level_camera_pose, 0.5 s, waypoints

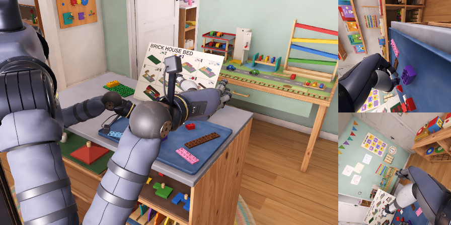R 77 247 623, 0 -3 100, 98 19 1, 96, tips 15 -12 123, 21 106 124, 4 106 125, -13 107 122, -28 104 102. L -26 591 947, 57 64 51, -67 0 75, 0, tips 16 -38 123, 17 -54 124, 7 -43 73, -10 -40 65, -22 -39 58. Base. Camera 1421, 1 47 88, 100 -2 0
R519562406500497600598519501096t500500500i500500500m500500500r500500500l500500500 L493648487557564551433500575000t500500500i500500500m500500500r500500500l500500500 B500500500

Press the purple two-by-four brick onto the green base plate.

L491645487558564550435500576033t499525501i498474501m500500501r500500501l500500501
